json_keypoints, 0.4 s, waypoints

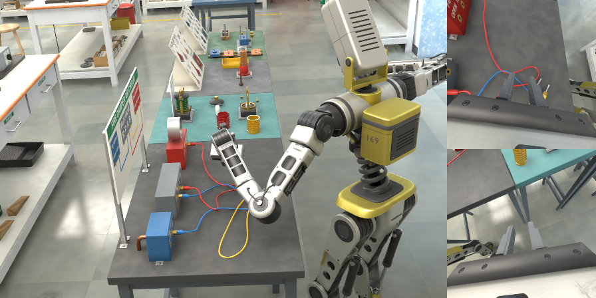R 410 -313 156, 49 41 -77, 64 -77 0, 28. L 382 303 128, 41 -48 -77, -77 -64 -1, 28. Base. Camera -1005 1377 1088, 71 -53 -46, -62 -78 -6
{"right": {"points": [351.5, -362.3, 248.3, 394.6, -294.3, 156.1, 425.7, -331.3, 156.0]}, "left": {"points": [332.3, 360.4, 220.8, 363.4, 287.1, 127.8, 400.3, 317.9, 128.4]}, "base": [0.0, 0.0, 0.000]}

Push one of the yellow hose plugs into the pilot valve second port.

{"right": {"points": [351.6, -362.2, 248.3, 394.7, -294.3, 156.1, 425.8, -331.2, 156.0]}, "left": {"points": [300.5, 352.4, 138.6, 301.0, 273.9, 44.7, 346.7, 288.7, 44.9]}}
